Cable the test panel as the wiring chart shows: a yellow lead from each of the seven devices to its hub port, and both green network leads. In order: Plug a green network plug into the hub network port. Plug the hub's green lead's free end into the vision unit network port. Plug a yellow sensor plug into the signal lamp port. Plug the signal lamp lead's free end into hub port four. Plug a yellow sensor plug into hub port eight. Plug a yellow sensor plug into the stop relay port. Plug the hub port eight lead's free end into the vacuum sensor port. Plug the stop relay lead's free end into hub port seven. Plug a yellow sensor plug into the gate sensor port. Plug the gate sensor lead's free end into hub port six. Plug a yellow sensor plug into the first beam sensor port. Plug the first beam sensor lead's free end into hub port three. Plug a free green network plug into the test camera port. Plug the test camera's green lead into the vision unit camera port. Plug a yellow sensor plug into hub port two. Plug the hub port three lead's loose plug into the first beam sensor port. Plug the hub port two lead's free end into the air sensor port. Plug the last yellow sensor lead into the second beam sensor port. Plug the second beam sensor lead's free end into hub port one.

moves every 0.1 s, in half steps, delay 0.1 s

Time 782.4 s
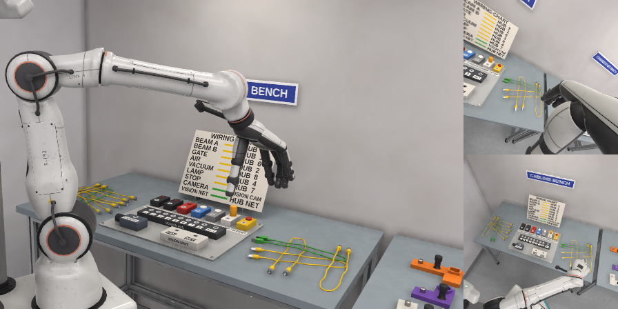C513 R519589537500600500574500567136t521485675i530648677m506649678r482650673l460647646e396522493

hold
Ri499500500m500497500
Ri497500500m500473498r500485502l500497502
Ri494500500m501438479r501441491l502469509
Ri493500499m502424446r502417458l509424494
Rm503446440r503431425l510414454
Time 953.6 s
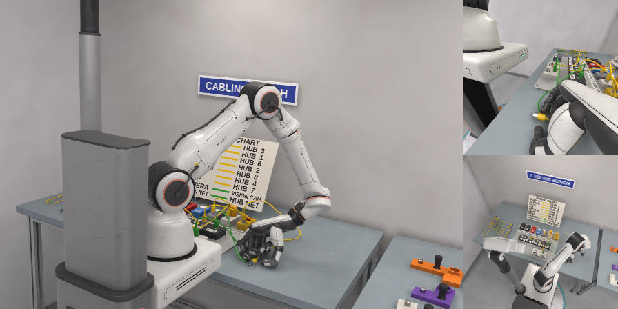C513 R529671585474586456413499550018t523538655i524594656m509561606r486557594l470555584e522537571

R496490499
R496478499
R496468499i499501500
R498464498i501495498
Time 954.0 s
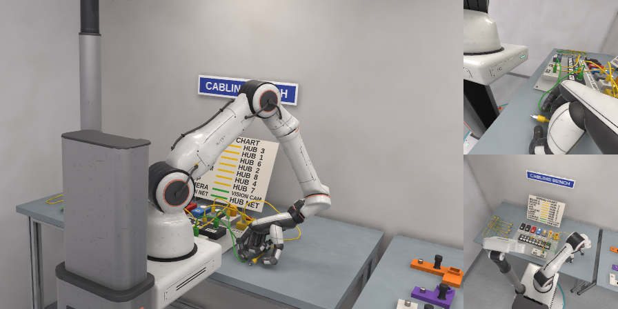C513 R529669586474586456413499550022t524538655i523601660m509561606r486557594l470555584e520535571

R498466498i501494497
R500474500i501495497
R500484500
R498492498
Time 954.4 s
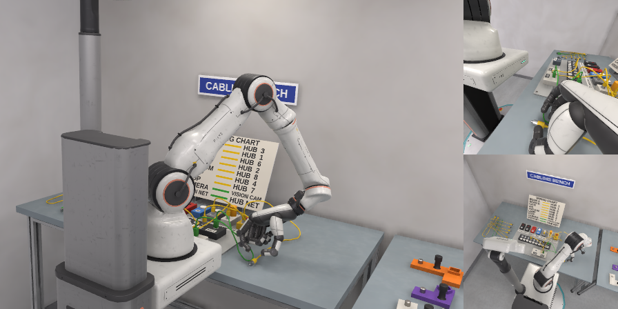C513 R529662586475586456413500550019t524538655i524596657m509561606r486557594l470555584e517531569

Ri500499500
hold
hold
R503490505t500496500i500503500
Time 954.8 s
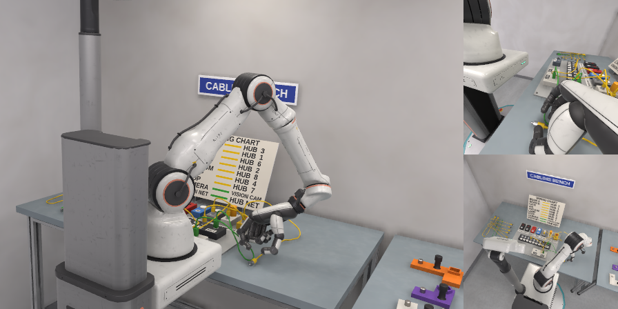C513 R529661585474586456413500550018t524539655i524595656m509561606r486557594l470555584e517531569

R511478508t498491505i498509505
R518466513t495487513i497514515
R522460517500502500500t498486519i498510517
R523462520
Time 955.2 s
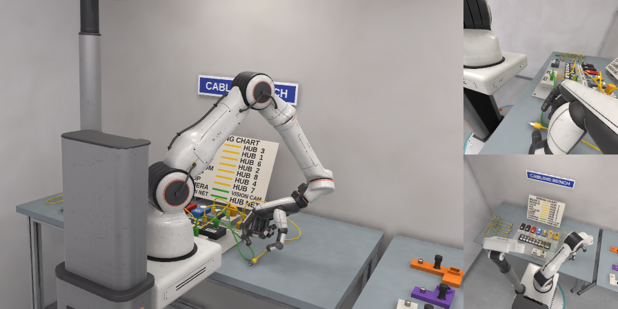C513 R532656588474586456413500550036t521527664i521607668m509561606r486557594l470555584e516530568

R524470516t501494507i500503505
R517488511t500495503
R510506503t500501500
R502520498498502500500t500504499
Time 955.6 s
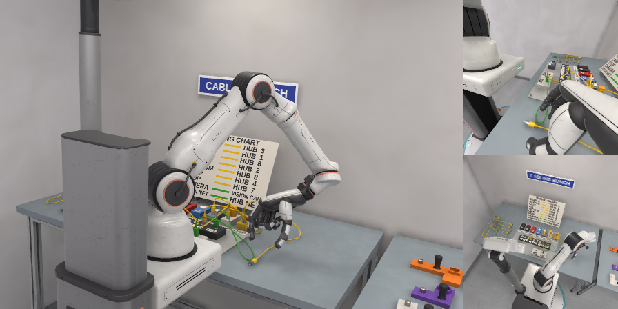C513 R536651591474586456414500551047t521518676i521612676m509561606r486557594l470555584e516530569

R497524495t500502499
R495522495500500500500
R497514495
hold
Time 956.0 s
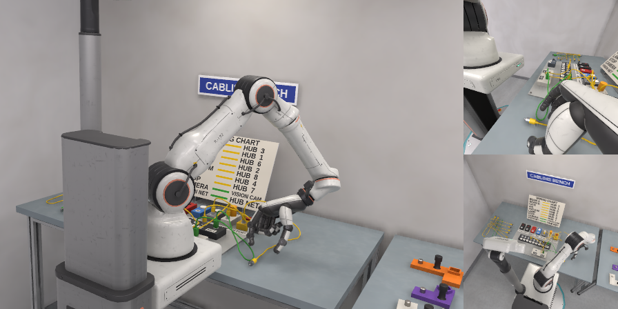C513 R536656590473586456414500551045t521521675i521612676m509561606r486557594l470555584e518532570

R498500498
hold
hold
R495506491
R490514482500498500500
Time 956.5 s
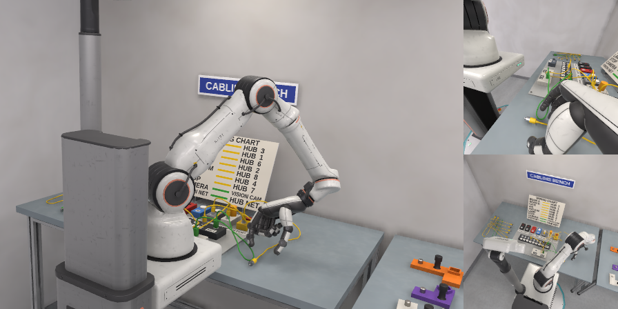C513 R536656590474586456414500551045t521521675i521612676m509561606r486557594l470555584e518533570

R484524473500496500500
R482530469500496498500
R483530475500496498500
R490528482
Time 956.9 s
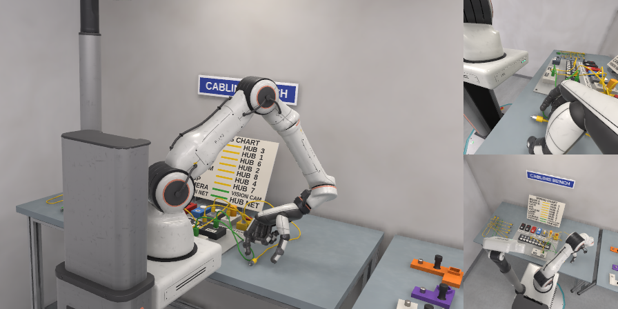C513 R533662584475586455413500549045t521520675i521612676m509561606r486557594l470555584e519533569

R499522490
R507514491
R515506492
R520504487t495500500
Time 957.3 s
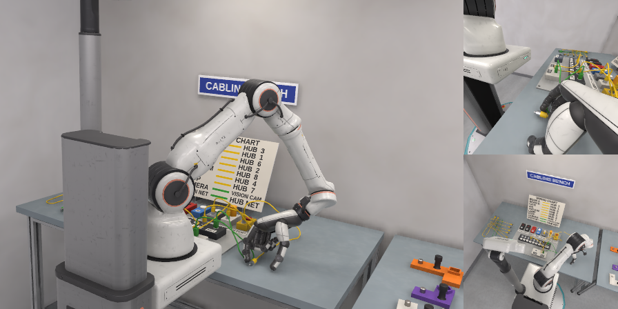C513 R534666582475586455413501548043t523522675i521612676m509561606r486557594l470555584e521535569

R522502485
R522502485
R522504485t495496500
R522504485t495495500
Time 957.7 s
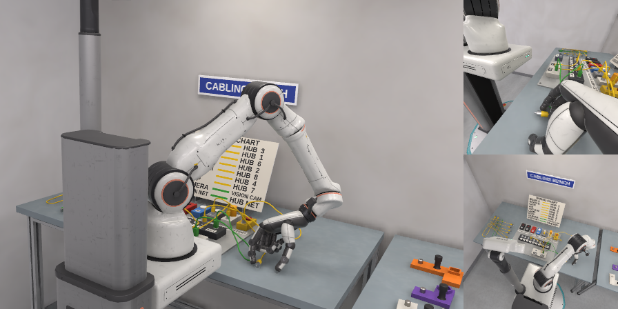C513 R539666580476586455413501549040t521526675i521612676m509561606r486557594l470555584e523536568

R525504483
R525504483t496494500
R518504487
R513504492
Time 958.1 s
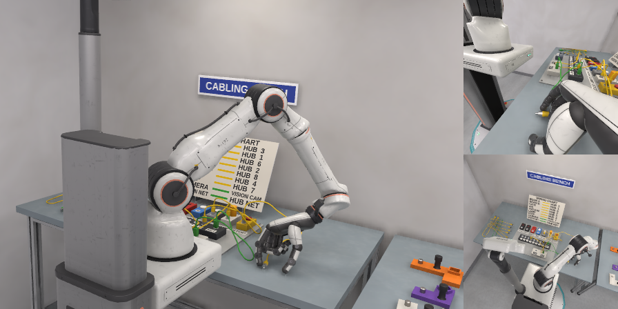C513 R544666577476586455413501549041t521525674i521613676m509561606r486557594l470555584e525538566

Rt497496500
R501504496
Rt497497499
Ri500498500
R501502496t499498499i500496495
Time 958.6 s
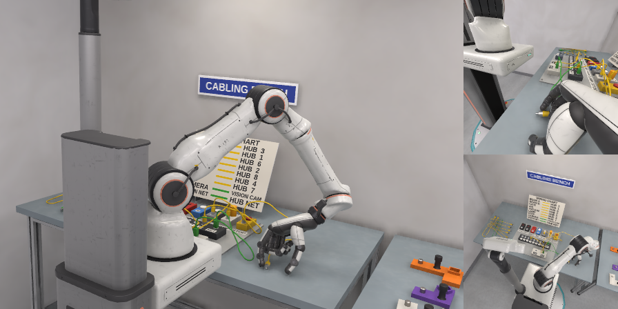C513 R545666576476586455413501549042t521524674i521613676m509561606r486557594l470555584e526539566

R498496498t501503495i501491485
R496490499t502507486i502489481
R493482503500496500500t503508483i502490487
R491478507500494500500t502510487i502490495
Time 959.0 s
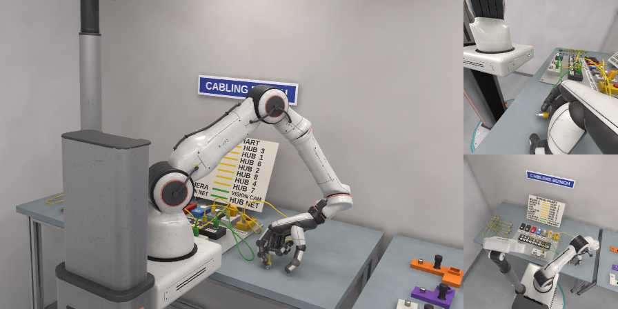C513 R545666576475586455413500549033t522528667i523602661m509561606r486557594l470555584e526538566

R490486511500492500500t502510494i501494499
R488494512500490502500t501508499i501495500
R488500514500488502500i500497500
R490502515500486500500t500503500
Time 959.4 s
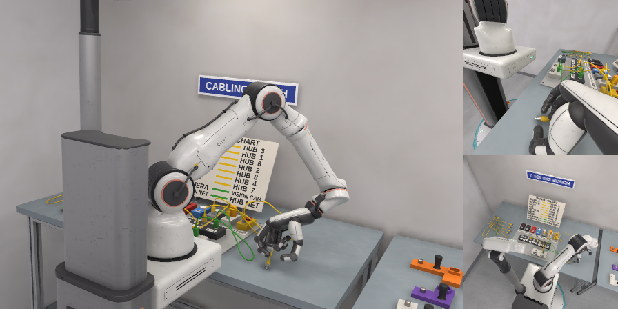C513 R543663579478586453410500543016t524540654i524593656m509561606r486557594l470555584e524537568

R490502515500486500500t500501500
R490502515500486500500t499498500i500499500
R488504514500486500500t500500499i501496499m500500498r500501498l500501499
R488504514500486500500t500500499i500499500m500501500r500501500l500501500
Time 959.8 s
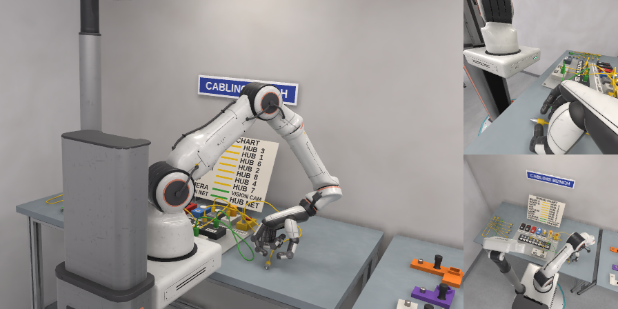C513 R542664582483586451406500533014t524541655i524591656m509561606r486557594l470555584e522537572

R490502515500488500500t500503499i500497499m500501499r500500499l500500499
R490500513500488500500t500501501i499501501m500500501r500500501l500500501
R493500509500490500500t500501501i500501500
R495500505500494500500r500500501
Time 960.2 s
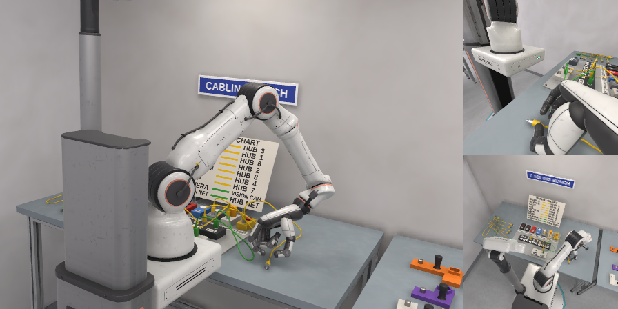C513 R540664585488585450403500524011t524543654i525589656m509562604r486557593l470555584e520538576

R498500502
hold
hold
R499504494502502500500
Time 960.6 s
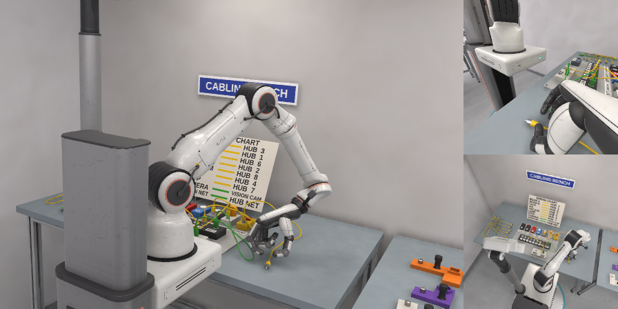C513 R539665586489585449402500521012t524543655i525590656m509561605r486557594l469556585e520538577

R498512488
R497520481502504500500
R497524481
R498522486
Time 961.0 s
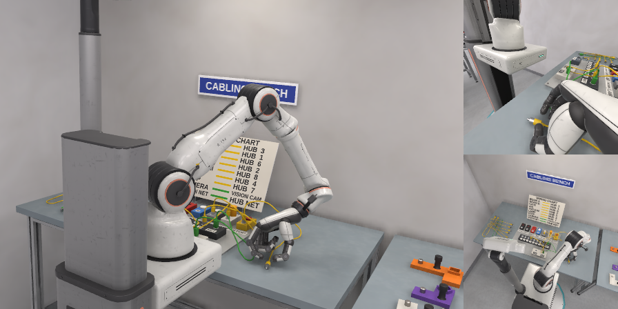C513 R539668584488586450403499523012t524543655i525590656m509561605r486557594l469556585e521539576

R499518494500502498500
R498514500
R498508500
hold
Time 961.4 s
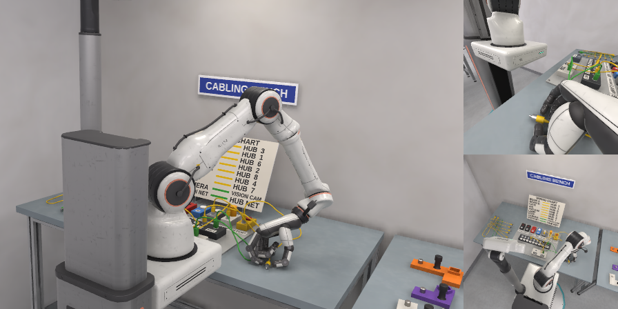C513 R539672582488586450403500524011t525543654i525590656m509561605r486557594l469556585e523541576

hold
Rt499505501i500496501
hold
Rt499504500i500496500
Rt499503500i501495500
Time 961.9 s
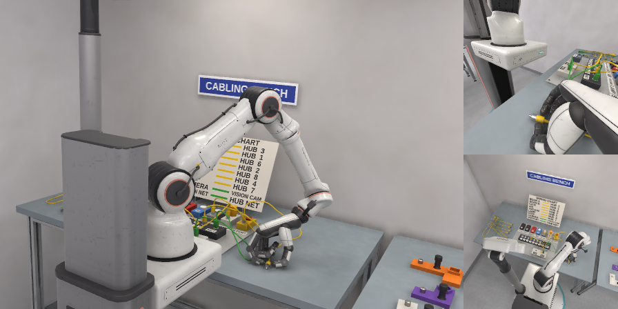C513 R539672583488586450403500524007t526546655i525587656m509561605r486557594l469556585e522540576

hold
R498504498i500496501
Rt498503500i499499500
Rt499499500
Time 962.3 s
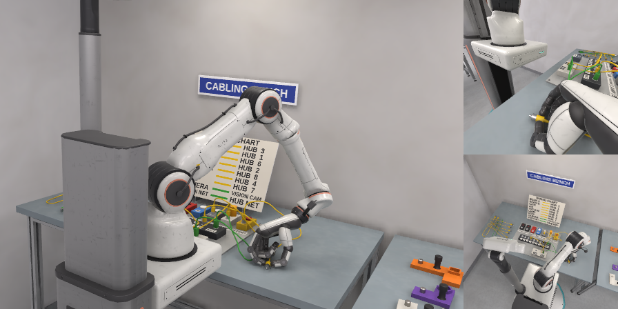C513 R539672582488586450403500524002t526549654i526583656m509561605r486557594l469556585e523541576

Rt499501499i500498499m500500497r500500497l501500498
Rt499503498i501495498m500499495r500500496l501501496
Rr500500496
Rt500505499i501495499m500500495r500500496l501501496
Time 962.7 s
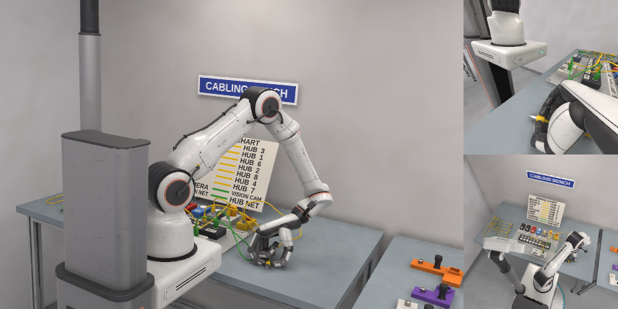C513 R539672582488586451403500524001t526549653i526582656m509561602r486557591l470556583e523541576

Rt499505499m500500495r500500496l501501497
Rr500500496l501501497
Rm500500496r500501496l500501497
R496502499t500511496i501490495m500501496r500501496l500500497
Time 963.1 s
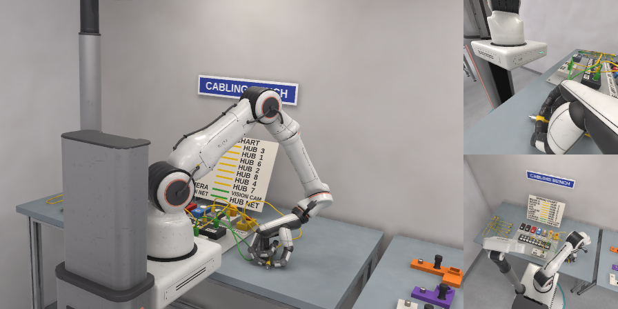C513 R539672582488586451403500524000t526549654i526581656m509561596r486557587l470557578e523541576

R496500499t501519492i503483491l500501497
R498490500t502522489i504480488m500501497r499501497l500501497
R498476500t502522489i504479488m500502498
R500458500502500500500t502518492i503482491m500501497r499501497l500501498
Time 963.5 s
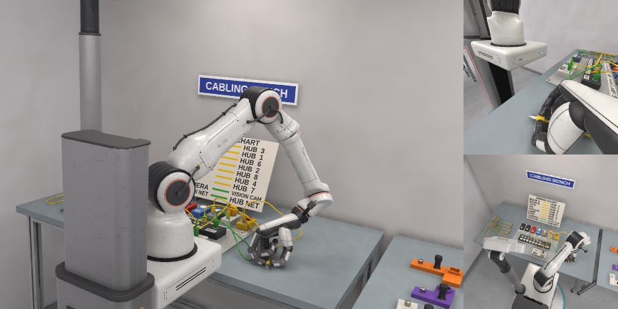C513 R539671582488586450403500524000t525551653i526580656m509562592r486558582l470559574e522540576

R504442499506502503500t501514494i501487493m500501497r500501497l500501497
R512424502514506504500t501511495i498490495m500501497r500502498
R518412505523510505500t503514493i497488494r500502499l500500499
R527408506534514505500t504517492i502486493m500501500r499502500
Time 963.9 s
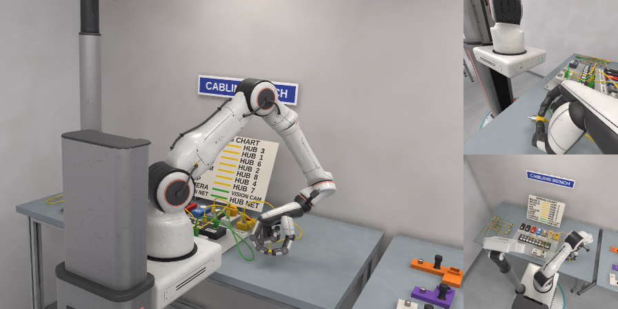C513 R540659583486588455403498526000t524550655i526579656m509564588r486559579l469560571e518533571

R535410507542518506500t504519490i503484491m500500501l500500501
R543420510546520503500t504521489i504482490
R545434511551524499500t504523487i504480488
R545450511551526497500
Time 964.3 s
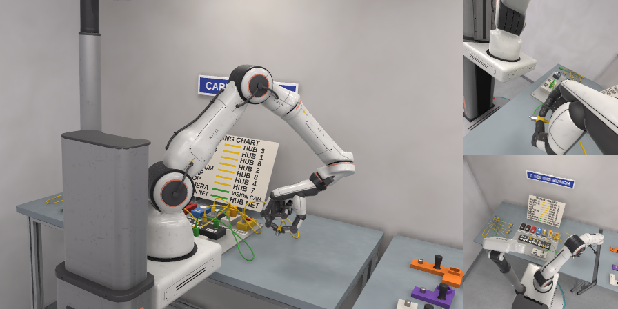C513 R547641587481597485407487534000t524550654i526579656m509564588r485561579l468560572e513524559

R547464511550526493500
R547472513548528487500
R545476513545530480500
R546478515542532476500
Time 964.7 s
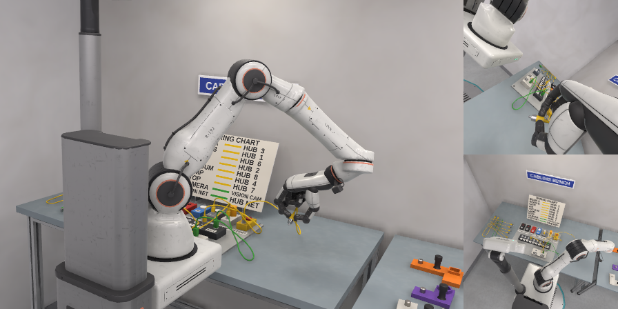C513 R558632592488596525414478545000t525551654i527580656m509564589r485561579l468560572e511521549

R546478515538534473500
R544480515535534471500
R542478514531536470500
R542480516525536469500
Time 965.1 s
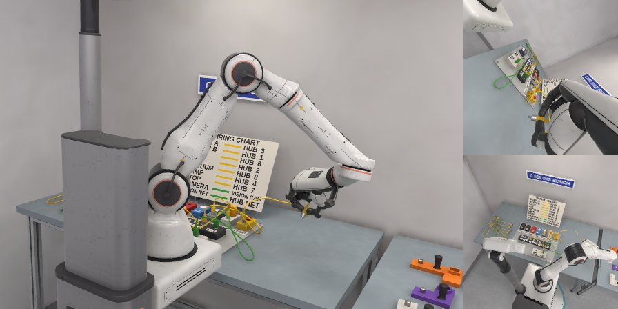C513 R569627597515585551422479559000t525551654i527580656m509564589r485561579l468560572e505516542

R542480516519538466500
R542480516513538468500
R540480516509538469500
R540480518504538470500
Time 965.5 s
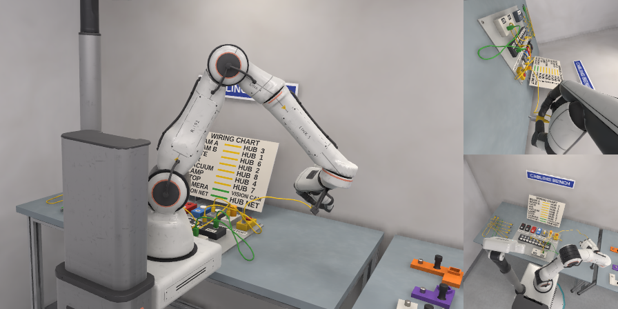C513 R581622600548570554436485576000t525551654i527580656m509564589r485561579l468560572e496512540

R538482518500538472500
R534484515498534475500t505523487
R527486512497528479500
R519488509498520486500
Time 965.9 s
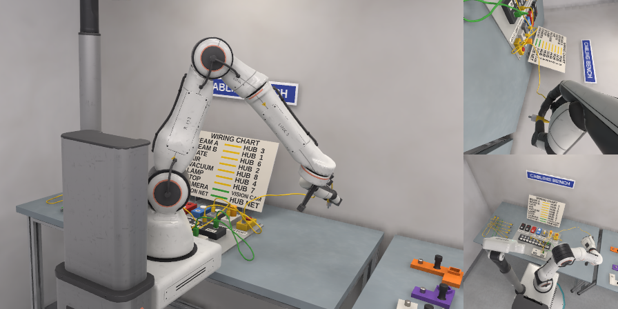C513 R591618603573557538457495590000t525551654i527580656m509564589r485561579l468560572e486508541

R511492506498514490500
R506496503499508494500
hold
Rt504521489i502482490
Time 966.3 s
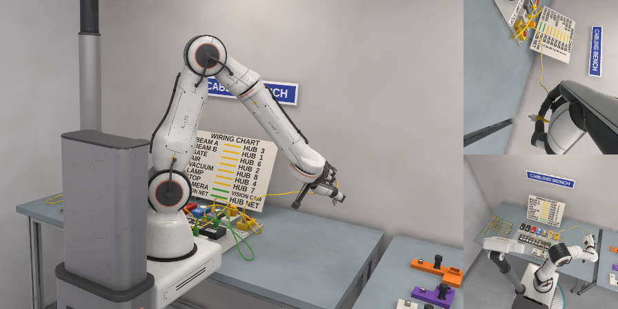C513 R595616604581552528468500595000t525551654i527580656m509564589r485561579l468560572e483507542

R500498500t504517491i501486492m500500499r500501499l501500499
Rt504513494i500489495m500501498r500502498
Rt503511495i499492496r500501498
Rm500500501r500500499 B499503500
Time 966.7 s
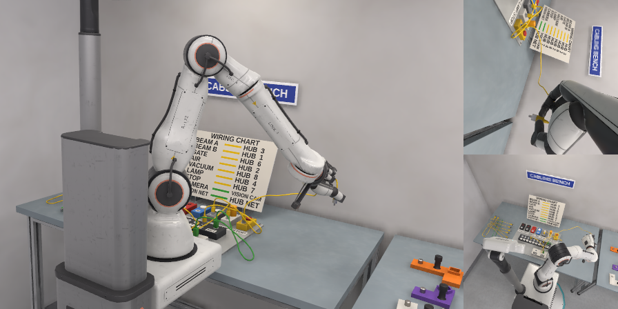C513 R595616604581551528467500595000t526550654i526580656m509564588r485562579l468560571e483507542

Rr500499500l501500501 B498510500
B497519500
B496527501
B495535501
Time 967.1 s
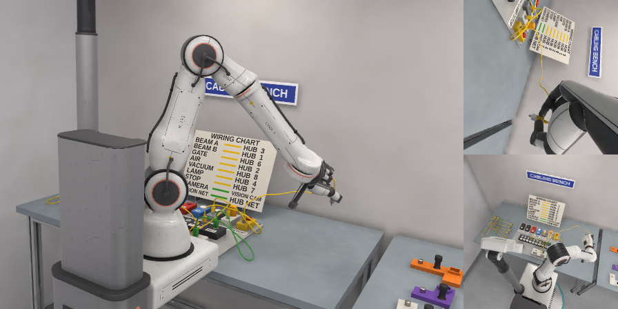C513 R592616606581551528467500595000t527551654i526580657m509564588r486561578l469560571e479507544

B494542500
B493548500
B491554501
B490559501
